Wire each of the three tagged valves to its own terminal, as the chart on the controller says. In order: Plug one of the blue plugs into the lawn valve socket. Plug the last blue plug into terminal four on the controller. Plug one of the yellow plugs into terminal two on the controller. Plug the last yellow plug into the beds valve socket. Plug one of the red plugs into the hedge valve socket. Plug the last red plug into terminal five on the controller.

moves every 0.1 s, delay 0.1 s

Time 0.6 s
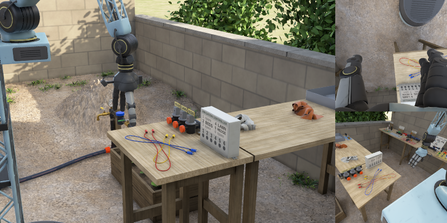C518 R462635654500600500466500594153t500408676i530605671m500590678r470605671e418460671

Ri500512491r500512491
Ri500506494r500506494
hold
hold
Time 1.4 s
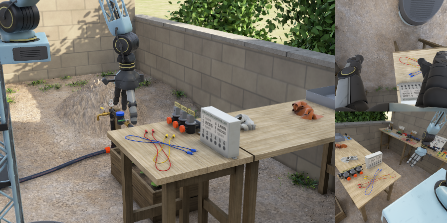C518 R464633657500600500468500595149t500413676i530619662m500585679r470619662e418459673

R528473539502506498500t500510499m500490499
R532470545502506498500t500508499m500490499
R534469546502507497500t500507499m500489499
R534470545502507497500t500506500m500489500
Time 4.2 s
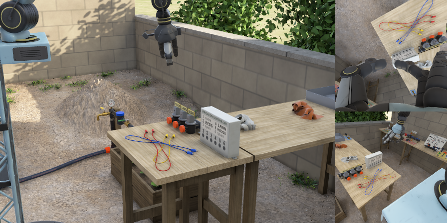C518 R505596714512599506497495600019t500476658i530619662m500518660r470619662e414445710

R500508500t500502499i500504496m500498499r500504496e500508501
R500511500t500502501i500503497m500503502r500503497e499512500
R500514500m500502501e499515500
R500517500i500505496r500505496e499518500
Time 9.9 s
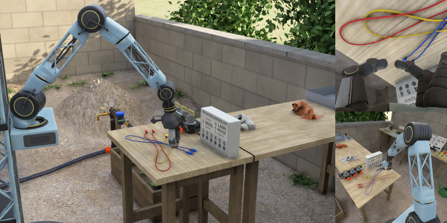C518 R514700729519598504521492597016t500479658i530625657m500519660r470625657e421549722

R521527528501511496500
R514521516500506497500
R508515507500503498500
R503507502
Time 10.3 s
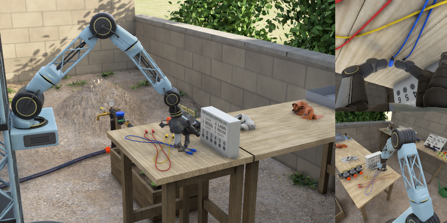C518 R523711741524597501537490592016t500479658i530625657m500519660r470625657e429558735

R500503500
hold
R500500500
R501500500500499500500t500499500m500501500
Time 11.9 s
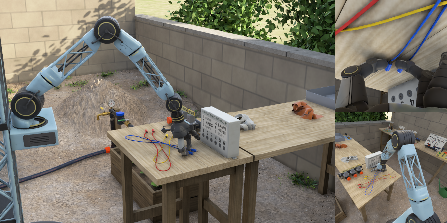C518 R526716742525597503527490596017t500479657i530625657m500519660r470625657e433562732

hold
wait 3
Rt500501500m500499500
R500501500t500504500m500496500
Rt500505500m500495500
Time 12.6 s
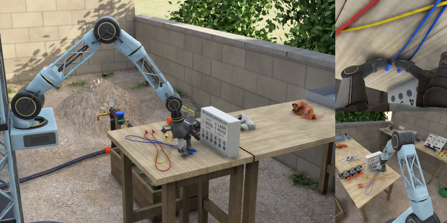C518 R526716742525597503527490596017t500479658i530625657m500519660r470625657e433562732

Rm500495500
Rt500504500m500495500
Rm500495500
Rt500503500m500495500
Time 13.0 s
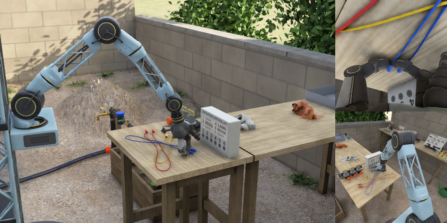C518 R526716742525597503527490596008t500483658i530625657m500514660r470625657e433562732

Rt500500499i500498501m500497498r500498501
Rt500504498i500493506m500492496r500493506
Rt500506496i500493506m500489493r500493506
Ri500492506m500489494r500492506
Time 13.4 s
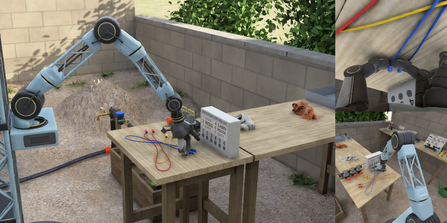C518 R526716742525597503527490596006t500484658i530621660m500512661r470621660e433562732

Ri500492506r500492506
R500499500500499500500i500492506r500492506
R499493502i500492505r500492505
R498484505500499500500i500492505r500492505
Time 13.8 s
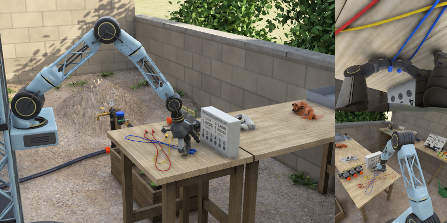C518 R526716742525597503526490596005t500484658i530612667m500512661r470612667e433562732

R495473517502495501500t500505498i500492505m500492496r500492505
R491466530505491502500t500503499i500492505m500494497r500492505
R488467542507488502500i500493504r500493504
R486471551508486503500t500504498i500494503m500493496r500494503
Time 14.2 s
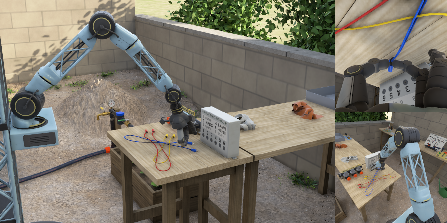C518 R524704751523597510518486597005t500484658i530602673m500512661r470602673e428556730

R484477557508484504500i500496502m500492496r500496502
R484481558509484504500t500506497i500496502m500491495r500496502
R484485559509484504500m500490495e503502495
R485488559508484505500t500507496m500490494e507506499
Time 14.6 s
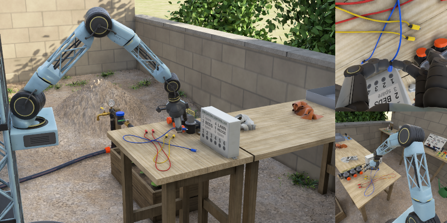C518 R516695775515596525497476597005t500484658i530597675m500512661r470597675e425552725

R485491561508484505500i500498500r500498500e512511501
R486494561508485506500
R487498561508484506500i500499500r500499500
R488502560507484506500
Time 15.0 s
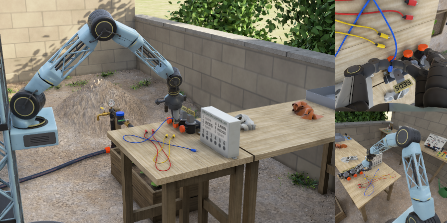C518 R509691800500593536477465591005t500484658i530594676m500512661r470594676e428556727

R491507552506486506500
R495511541505488506500t500506497m500491495
R499512526504493504500t500506496m500490494
R502511513t500506497m500491495
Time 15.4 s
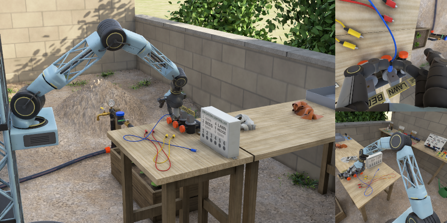C518 R505694821485590541464456582005t500484658i530594676m500512661r470594676e438567732

R501505505t500505497m500492495
Rt500503498i500501500m500495497r500501500
Ri500504499r500504499
Ri500505498r500505498
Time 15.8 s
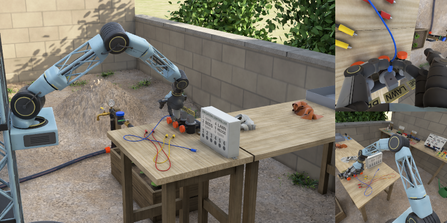C518 R506697823484589542463455581005t500484658i530595676m500512661r470595676e440571733

Ri500505498r500505498
R497497501
R493495502499499498500i500503498r500503498
R485503504496497493500
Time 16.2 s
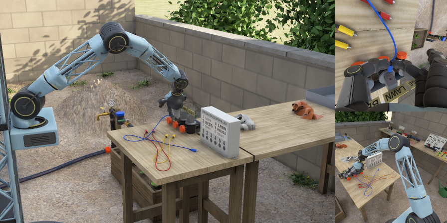C518 R505696823485589542463455581005t500484658i530601674m500512661r470601674e440571733

R479516507492496488500
R477527508490495484500t500504498m500494497
R480532506490495484500i500498501m500493496r500498501
R486532503492496487500t500505497i500496502m500492496r500496502
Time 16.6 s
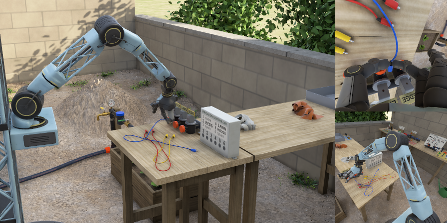C518 R497704825499595532451471583005t500484658i530602673m500512661r470602673e434564741

R492529502495498491500i500495503m500491495r500495503
R496521501497499495500t500506497i500495502r500495502
R498513500t500507496m500489494
Rt500506497i500497501m500491495r500497501
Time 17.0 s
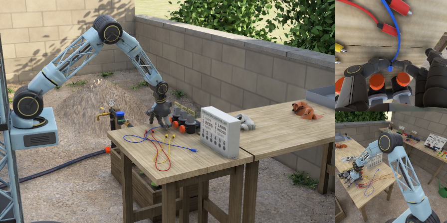C518 R494714826508596526446482583005t500484658i530597675m500512661r470597675e430564752

R500502500t500504498m500493497
Ri500502499m500494497r500502499
Ri500505498r500505498
Ri500506498r500506498
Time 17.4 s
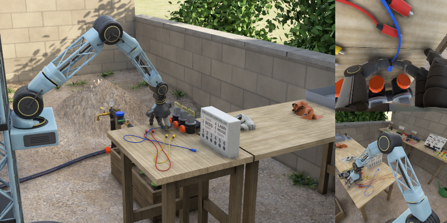C518 R494716826509596526446483583005t500484658i530596675m500512661r470596675e430565753

Rt500502498i500510495m500497497r500510495
Rt500498499i500518489m500502499r500516490
Rt500496499i500519488m500506499r500516490
Rt500495500i500517487m500507500r500516489
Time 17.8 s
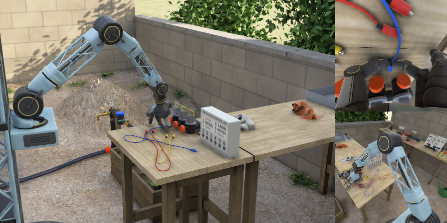C518 R494716826509596526446483583006t500483658i530611668m500513660r470609668e430565753

Ri500510491r500512491
Rt500498500i500506495m500502500
Rr500504496
hold
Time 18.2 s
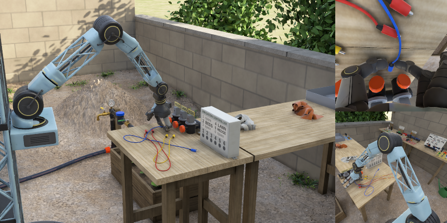C518 R494716826509596526446483583016t500479658i530625657m500519660r470624658e430565753

hold
Rr500504496
Rr500505496
R500499500499500499500
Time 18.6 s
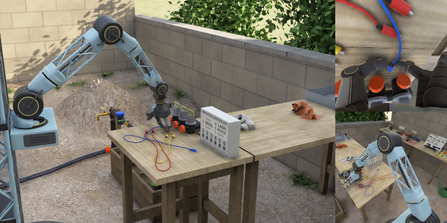C518 R494716826509596526446483583017t500479657i530625657m500519660r470621660e430565753

R500495500495500497500
R499491501492500495500r500501499
R499492501493500496500
hold
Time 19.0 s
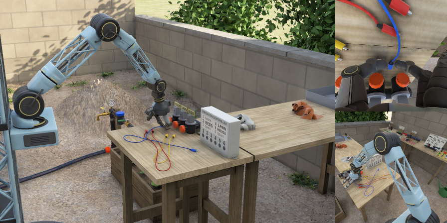C518 R494713826513597519446491583017t500479657i530625657m500519660r470625657e426562759

hold
hold
R500500501500501500500
R501500502500503500500
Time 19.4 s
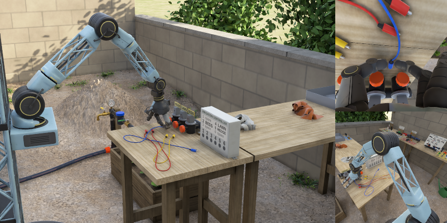C518 R494713826514598517446493584017t500479657i530625657m500519660r470625657e424562761

R502500504500506500500
R502500506499507500500
R501502505499505500500
R500504501500502500500
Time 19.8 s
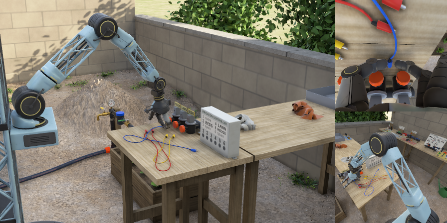C518 R495713828515598515453493588017t500479657i530625657m500519660r470625657e423562765

R500505499
R500505499
R500506501
R499506500
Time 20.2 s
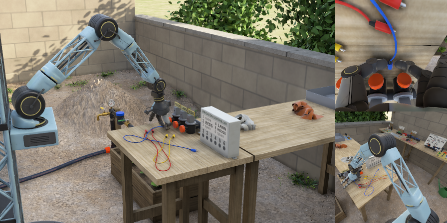C518 R495715828515598516453493588017t500479657i530625657m500519660r470625657e423563766

R500506500
R500506500
R500499500t500500501
hold
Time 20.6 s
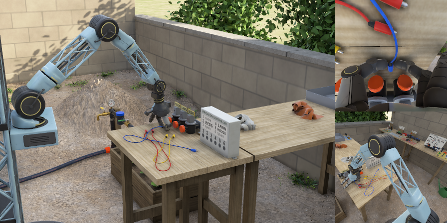C518 R495717828515598515453493588016t500480656i530625657m500519660r470625657e424564767

hold
hold
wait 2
R499501500t500502500m500498500
Rt500505500m500495500
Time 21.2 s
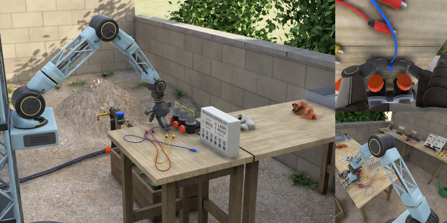C518 R495716828515598516453493588016t500479658i530625657m500519660r470625657e424564766

hold
R500501500t500504500m500495500
Rt500499500m500498499r500499501
Rt500501498i500497503m500494496r500496503
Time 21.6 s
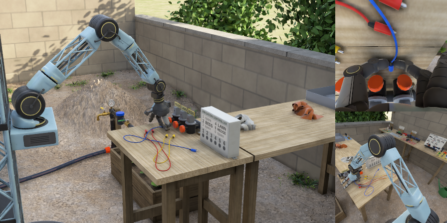C518 R495716828515598516453493588010t500483658i530625657m500516661r470625657e424564766

Rt500503497i500493506m500491494r500493506
Rt500504498i500491508r500493506
Ri500492506m500495498r500492506
Rt500502500i500492506m500498500r500492506
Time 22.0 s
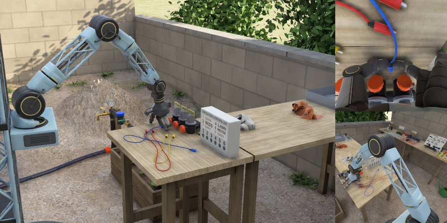C518 R495717828515598516453493588008t500482657i530619662m500514659r470619662e424564766

Rm500497500r500492506
Rt500503499i500495503m500496498r500492505
Ri500496503m500494497r500492505
Rt500504498i500496503m500493496r500493504
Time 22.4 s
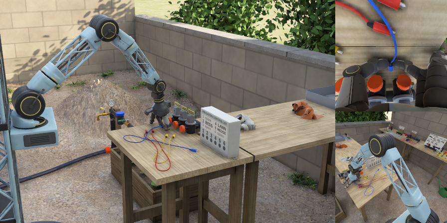C518 R495716828515598516453492588009t500482657i530613667m500514660r470610669e424564766

Rm500492496r500493504
Rt500505497i500496503r500494503
Rr500495503
Rt500505498i500499501m500494497r500498501
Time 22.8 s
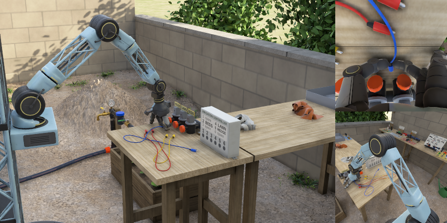C518 R495716828514598517453492588008t500482657i530613667m500514659r470600674e424564765

Rt500501499m500498499r500501500
Rt500499500i500499500m500501500r500503498
R500499499i500499500
R499498499t500501500i500512490m500499500r500524483
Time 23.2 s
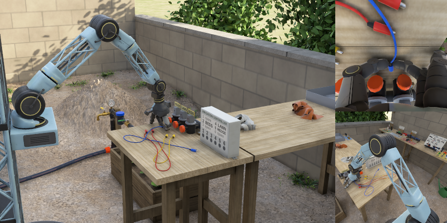C518 R495716828514598517453492588010t500482657i530613667m500515659r470601674e424564765

R499498498t500504499i500511491m500495498r500520486
Rt500506498i500507495m500492496r500508495
Rt500504498i500496503m500494497r500492505
Rt500502500i500493505m500497499r500492506
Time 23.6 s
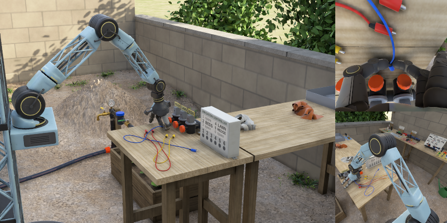C518 R494716828515598516453493588008t500483657i530619662m500514659r470619662e423563765

Rr500492505
Ri500495504m500496499r500492505
Rt500503499i500494504
R500500500i500496503r500494503
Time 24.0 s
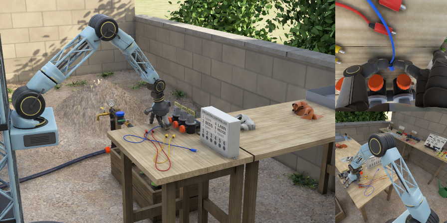C518 R494716828515598516453493588008t500483658i530613667m500514660r470608669e423563766

Rt500504498i500498501m500495497r500496502
Ri500497502m500493497r500495503
Rt500504498i500496503r500495503
Ri500494504r500494503
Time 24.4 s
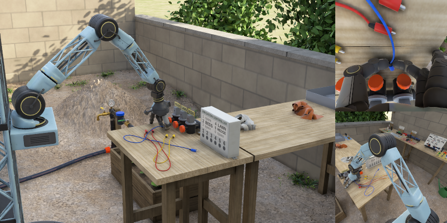C518 R494716828515598516453493588007t500483658i530611668m500514660r470602673e423563766

Ri500495503
Rt500505498i500498501r500497501
Ri500496502m500492496r500498501
Rt500506497i500494503m500491495
Ri500493504m500490495
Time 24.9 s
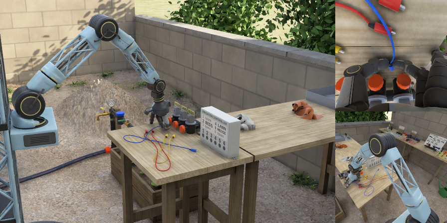C518 R494716828515598516453492588007t500484658i530610669m500513660r470595676e423563765

Ri500492505
Ri500492505
Ri500494503
Rt500503498i500499500m500494497r500508496
R501500499t500499499i500510493m500500499r500517491
Rt500496500i500513491m500505500r500522487
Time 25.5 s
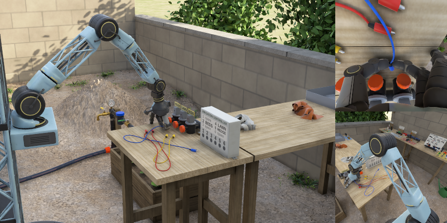C518 R494715828514598516453492588007t500483658i530608669m500513660r470599674e424563765

Rt500496500i500512491m500505500r500519487
Rt500496500i500510492m500505500r500514489
R499499501t500498500m500502500r500509492
R499494500
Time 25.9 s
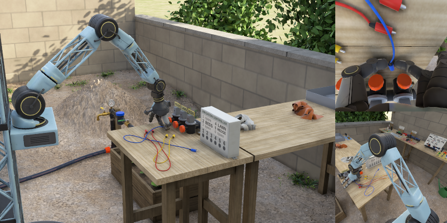C518 R495715828515598516453493588015t500480658i530621660m500518660r470620661e423563766

R500490500
R500491500
hold
R500500500
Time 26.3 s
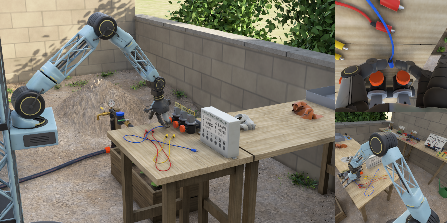C518 R494712828515598516453493588017t500479658i530625657m500519660r470625657e422562765

hold
R501500500500499500500
R501501500500495501500
R502502500499491501500
R502504500499493501500
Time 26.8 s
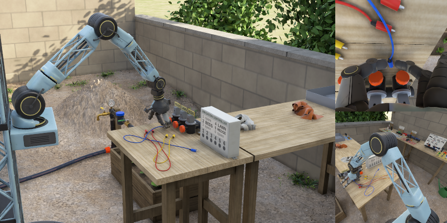C518 R494713828514598516451493587017t500479658i530625657m500519660r470625657e423562764

R500505501500497500500
R500506500
R500506499
R500506500
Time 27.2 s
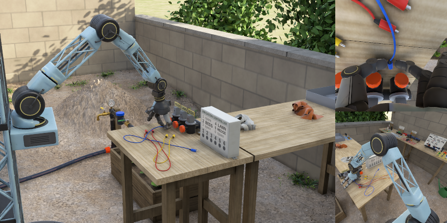C518 R495714828513598516445493583017t500479658i530625657m500519660r470625657e425564763

R500506500
R500505500
R500499500t500500501
hold
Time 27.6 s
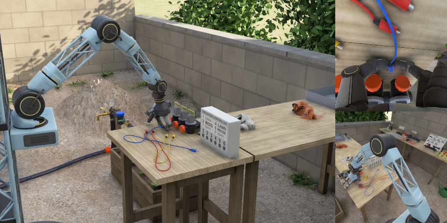C518 R495717828513598516445493583016t500480657i530625657m500519660r470625657e426565764

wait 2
R500500500
hold
Rt500501500m500499500
R500501500t500505500m500495500
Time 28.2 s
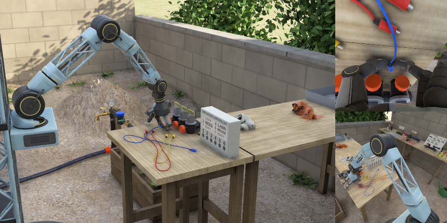C518 R495716828513598516445493583017t500479658i530625657m500519660r470625657e426565764

hold
R500501500m500495500
R500501500t500499500m500499499
Rt500501499i500498502m500495497r500497503
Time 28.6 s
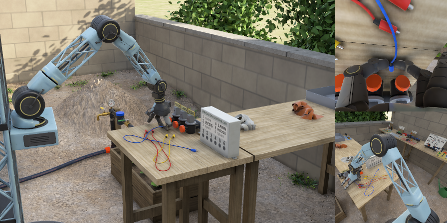C518 R495716828513598516445493583010t500483658i530625657m500516661r470625657e426565764

Rt500503497i500494506m500492495r500494505
Rt500504497i500491508m500491495r500493506
Rt500504498i500492507m500493497r500492506
Rt500502500i500492506m500496499r500492506
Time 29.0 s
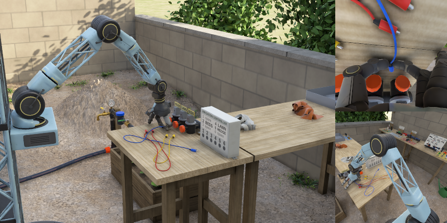C518 R495717828513598516445493583008t500483657i530620661m500514659r470620661e426565764

Ri500493505m500497499r500492506
Ri500494505m500496498r500492505
Rt500503499i500495504m500495498r500492505
Rt500504498m500493497r500492505
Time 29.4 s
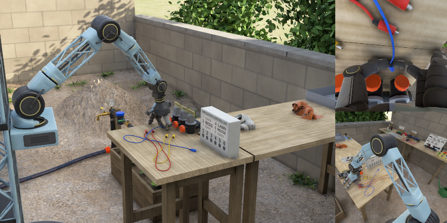C518 R495716828512598517445492583008t500483657i530614666m500514659r470609668e426565763

Rt500505498i500494504m500492497r500492505
Rt500506498m500491496r500492504
Rr500492504
Ri500493504r500494503
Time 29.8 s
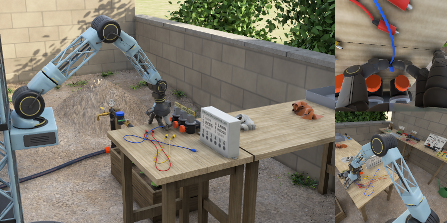C518 R495716828512598517445492583007t500483657i530614666m500513659r470600674e426565763

Rt500506497i500493505
Ri500492505r500498501
hold
Ri500494504m500491495
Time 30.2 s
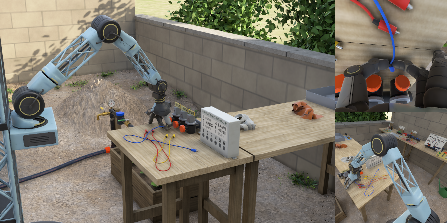C518 R495716828512598517445492583006t500484657i530612667m500513660r470595676e427565763

Ri500492505
hold
hold
Ri500492505m500492497
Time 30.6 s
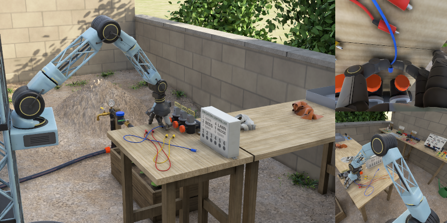C518 R495716828512598517445492583003t500485657i530612667m500511658r470595676e427565762

Ri500492505
hold
Rt500505498
hold
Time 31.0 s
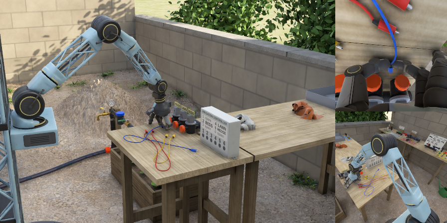C518 R495716828512598517445492583003t500485657i530611668m500511659r470595676e427565762

hold
hold
hold
R500500500500500500500
hold
